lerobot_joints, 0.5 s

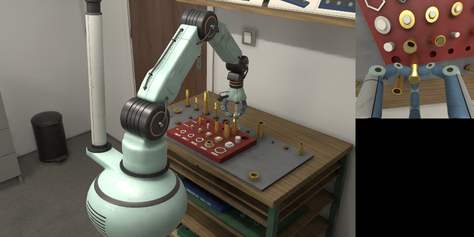R joints -11 39 90 -2 46 -39, 543 103 938, 0 0 -100, 64 77 0, 14, tips 0 -16 132, 13 7 132, -12 7 132. Torso joints 310. Base. Camera -627 -891 1681, 58 69 -44, 76 -65 -3
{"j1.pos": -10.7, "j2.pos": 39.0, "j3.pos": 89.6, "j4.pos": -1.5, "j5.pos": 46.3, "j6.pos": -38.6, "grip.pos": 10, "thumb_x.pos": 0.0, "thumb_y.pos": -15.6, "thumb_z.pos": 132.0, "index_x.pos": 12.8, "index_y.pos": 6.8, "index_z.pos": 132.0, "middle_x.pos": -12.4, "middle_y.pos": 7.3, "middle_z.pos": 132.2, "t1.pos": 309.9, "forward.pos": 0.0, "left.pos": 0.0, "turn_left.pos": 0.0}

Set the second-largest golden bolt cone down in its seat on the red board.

{"j1.pos": -10.7, "j2.pos": 39.8, "j3.pos": 90.0, "j4.pos": -1.5, "j5.pos": 45.0, "j6.pos": -38.5, "grip.pos": 0, "thumb_x.pos": 0.0, "thumb_y.pos": -9.6, "thumb_z.pos": 128.0, "index_x.pos": 3.6, "index_y.pos": 2.9, "index_z.pos": 126.0, "middle_x.pos": -4.5, "middle_y.pos": 0.1, "middle_z.pos": 126.2, "t1.pos": 309.9, "forward.pos": 0.0, "left.pos": 0.0, "turn_left.pos": 0.0}
